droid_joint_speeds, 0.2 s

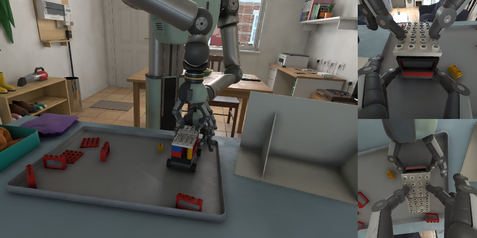R joints 92 46 -113 109 -69 -5 110, 472 -241 126, 0 0 -100, 74 67 0, 35, tips 0 -26 145, 23 81 144, 0 26 147, -23 78 145. L joints 16 9 -76 88 19 -27 106, 452 -222 48, 62 -65 -44, -74 -67 -7, 58, tips 0 39 145, 23 -77 145, 0 -36 147, -23 -78 145. Torso joints 788. Base. Camera 984 -638 410, -76 52 -38, 54 84 6

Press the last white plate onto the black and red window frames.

[-0.02, 0.00, 0.00, -0.02, 0.01, -0.01, -0.02, 0.84, 0.000, 0.000, 0.000, 0.000, 0.000, 0.000, 0.000, 0.000, 0.000, 0.000, 0.000, 0.000, 0.00, 0.00, 0.00, 0.00, 0.00, 0.00, 0.00, 0.66, 0.000, 0.000, 0.000, 0.000, 0.000, 0.000, 0.000, 0.000, 0.000, 0.000, 0.000, 0.000, 0.000, 0.000, 0.000, 0.00]
